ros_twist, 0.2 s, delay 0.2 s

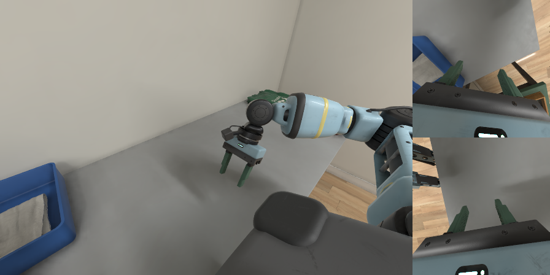R 369 -351 162, 1 42 -91, 100 1 1, 60. L 433 256 215, 1 0 -100, -71 70 -1, 80. Base. Head -43 34. Camera 174 -60 539, 60 -56 -56, -68 -73 0

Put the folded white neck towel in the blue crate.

finished: true
